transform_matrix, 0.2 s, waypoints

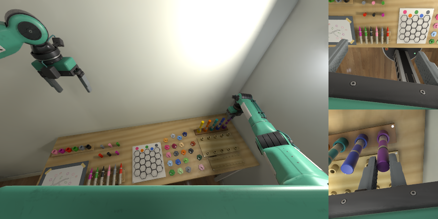R 684 -531 155, 0 -1 -100, 17 -98 1, 19. L 502 365 599, 0 0 -100, 0 -100 0, 110. Base. Head 0 49. Camera 134 0 901, 65 0 -76, 0 -100 0
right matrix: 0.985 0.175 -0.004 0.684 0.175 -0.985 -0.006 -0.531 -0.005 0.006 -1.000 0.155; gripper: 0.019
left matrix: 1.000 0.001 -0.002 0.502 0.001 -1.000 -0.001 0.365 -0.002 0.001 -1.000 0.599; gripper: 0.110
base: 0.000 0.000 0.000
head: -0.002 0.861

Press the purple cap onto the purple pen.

right matrix: 0.985 0.174 -0.003 0.683 0.174 -0.985 -0.007 -0.532 -0.004 0.007 -1.000 0.142; gripper: 0.009
left matrix: 1.000 0.001 -0.001 0.502 0.001 -1.000 -0.003 0.366 -0.001 0.003 -1.000 0.599
